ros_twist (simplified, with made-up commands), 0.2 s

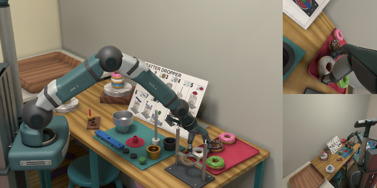R 697 100 26, -2 -24 -97, 89 44 -13, 66, tips 15 7 124, 21 87 125, 4 88 126. Base. Camera 383 -1345 971, 4 91 -42, 100 -5 -1

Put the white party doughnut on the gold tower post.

twist: {linear: {x: -0.001, y: 0.003, z: 0.006}, angular: {x: 0.00, y: 0.00, z: 0.00}}
gripper: {position: 0.050}
thumb: {thumb_x: 0.000, thumb_y: 0.008, thumb_z: 0.000}
index: {index_x: 0.000, index_y: 0.000, index_z: 0.000}
middle: {middle_x: 0.000, middle_y: 0.000, middle_z: 0.000}
cmd_vel: {linear: {x: 0.000, y: 0.000}, angular: {z: 0.00}}
